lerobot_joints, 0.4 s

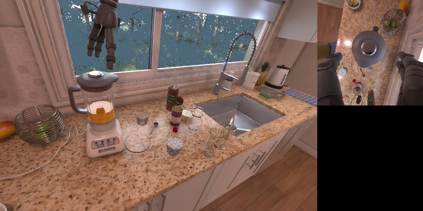R joints 134 -11 -139 68 -17 62 -170, 857 279 431, -6 26 -96, 98 17 -1, 152, tips 0 -90 176, 15 88 178, -15 88 178. Torso joints 780. Camera 249 361 601, 72 -43 -54, -46 -88 9
{"j1.pos": 134.1, "j2.pos": -10.6, "j3.pos": -139.3, "j4.pos": 67.7, "j5.pos": -17.2, "j6.pos": 62.4, "j7.pos": -170.3, "grip.pos": 100, "thumb_x.pos": 0.0, "thumb_y.pos": -89.6, "thumb_z.pos": 176.1, "index_x.pos": 15.2, "index_y.pos": 88.0, "index_z.pos": 177.9, "middle_x.pos": -15.2, "middle_y.pos": 88.1, "middle_z.pos": 177.7, "t1.pos": 780.2}

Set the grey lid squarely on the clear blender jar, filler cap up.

{"j1.pos": 136.3, "j2.pos": -6.5, "j3.pos": -140.3, "j4.pos": 69.6, "j5.pos": -19.1, "j6.pos": 62.2, "j7.pos": -166.9, "grip.pos": 100, "thumb_x.pos": 0.0, "thumb_y.pos": -90.1, "thumb_z.pos": 176.1, "index_x.pos": 15.2, "index_y.pos": 87.9, "index_z.pos": 177.9, "middle_x.pos": -15.2, "middle_y.pos": 88.3, "middle_z.pos": 177.8, "t1.pos": 780.1}
